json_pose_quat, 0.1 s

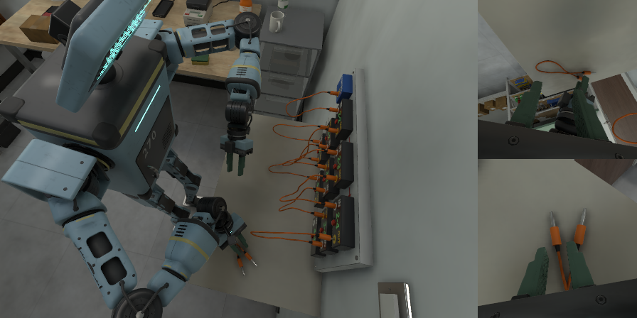R 436 -260 46, 53 -34 -78, -55 -84 0, 25. L 360 -21 150, 10 -65 -75, 87 -31 39, 40. Base. Camera 449 -366 896, -10 46 -88, 98 22 0
{"right": {"position": [0.436, -0.260, 0.046], "rotation": [0.094, 0.903, -0.270, 0.320], "gripper": 0.025}, "left": {"position": [0.360, -0.021, 0.150], "rotation": [0.325, 0.798, 0.488, -0.137], "gripper": 0.040}, "base": [0.000, 0.000, 0.000]}

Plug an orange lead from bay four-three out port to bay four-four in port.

{"right": {"position": [0.450, -0.266, 0.025], "rotation": [0.095, 0.902, -0.274, 0.320]}}
